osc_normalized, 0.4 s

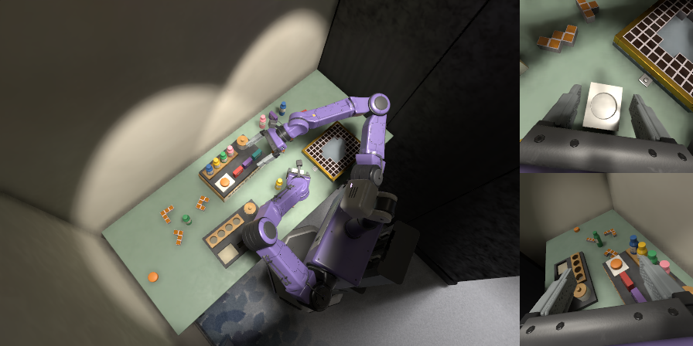R 498 -117 260, 48 75 -45, 80 -58 -11, 94. L 319 -216 56, 19 -62 -76, -96 -29 0, 73. Base. Camera 264 386 1444, 14 -34 -93, -87 -48 5

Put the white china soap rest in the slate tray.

[0.000, 0.000, 0.000, 0.000, 0.000, 0.000, -1.00, -0.006, 0.000, -0.103, 0.004, 0.002, 0.000, -0.32, 0.000, 0.000, 0.000]
